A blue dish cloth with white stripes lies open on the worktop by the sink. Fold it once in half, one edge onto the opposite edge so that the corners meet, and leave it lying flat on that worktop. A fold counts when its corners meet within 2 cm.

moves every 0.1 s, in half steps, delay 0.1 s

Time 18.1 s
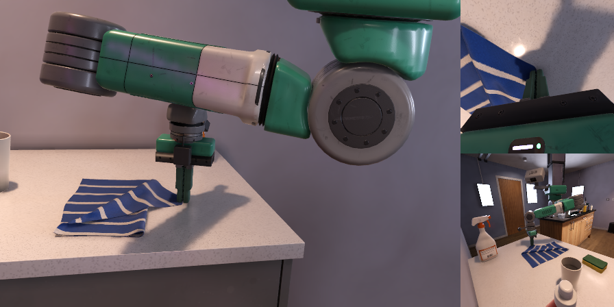C515 R479599512500600500599500490002e449520433

R497508497
R497506497
R497502497
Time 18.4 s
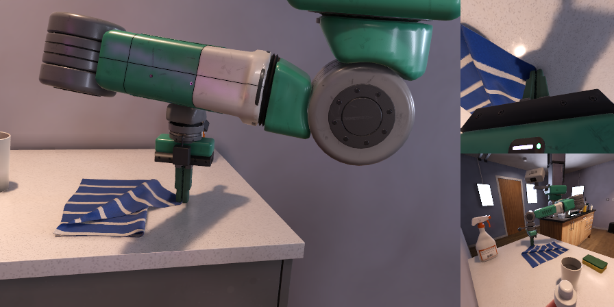C515 R479599512500600500599500490002e449520433

R496494498
R483478504500504500500
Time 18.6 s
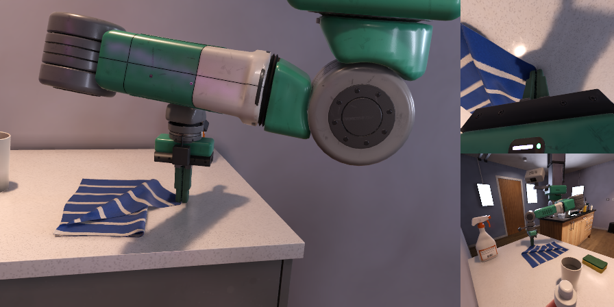C515 R479599512500600500599500490002e449520433

R469462513501510502500
R451450520501514504500
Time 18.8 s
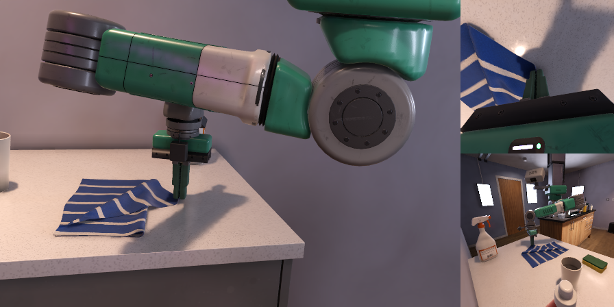C515 R476595513500600500599500487002e449519432

R443446525501518504500e504470502
R435450529501518504500
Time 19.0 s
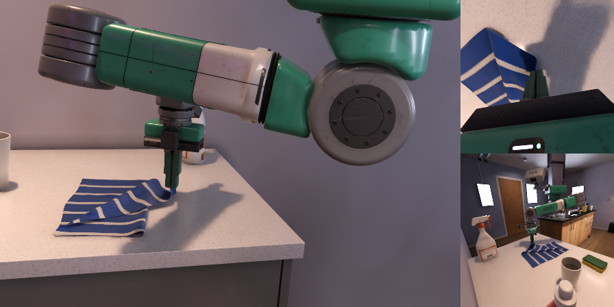C515 R470589515498600501598502480002e450516432

R431454530502518506500
R428462529502518506500
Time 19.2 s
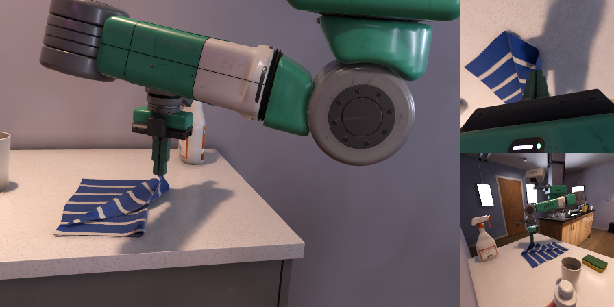C515 R463585518497600502597504474002e450514433

R426466531502518506500e504492515
R432474531501516504500e506492516
